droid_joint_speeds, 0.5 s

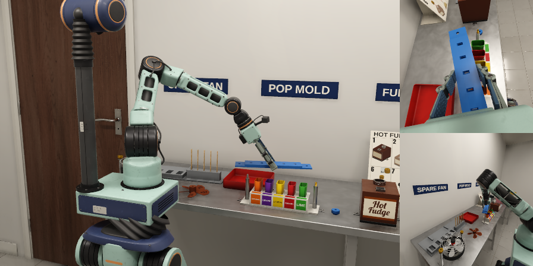R joints -26 51 -76 116 -122 -29 -2, 442 -366 165, 14 -56 -82, -97 -24 0, 57. Torso joints 336. Base. Camera -1136 -644 615, 92 34 -20, 35 -94 0

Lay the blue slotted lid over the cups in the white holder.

[0.20, 0.30, -0.02, -0.13, 0.01, -0.16, 0.40, 0.62, 0.000, 0.000, 0.000, 0.000]
